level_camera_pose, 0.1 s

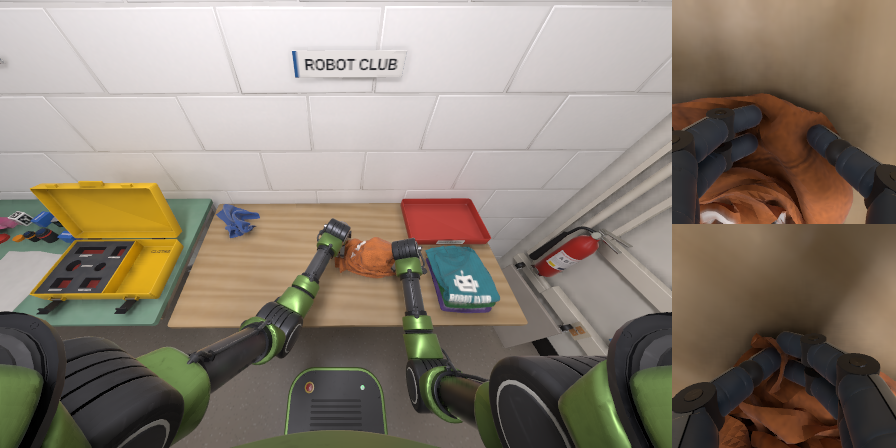R 257 837 415, -7 100 0, -76 -5 -65, 0, tips 0 -10 145, 12 3 147, -12 5 147. L 23 837 515, 4 100 0, 16 -1 99, 34, tips 0 26 145, 12 -25 147, -12 -26 146. Base. Head 0 52. Camera 856, 0 79 61, 100 0 0
R564709354493600500424495435000t500500500i500500500m500500500 L506709379504600500516499599034t500500500i500500500m500500500 B500500500 E500500

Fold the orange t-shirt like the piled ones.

R564710354493600500424495435000t500519491i500485493m500486493 L506710378503600500516499599026t500497500i500505500m500504500
